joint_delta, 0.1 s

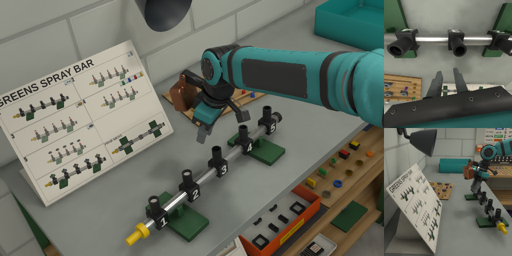R joints -4 -9 116 10 57 -32, 610 74 116, 26 17 -95, -52 85 0, 27. Base. Camera -133 446 782, 72 -33 -61, -49 -87 -10

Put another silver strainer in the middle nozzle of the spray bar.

R560566448490522445500 B500500500
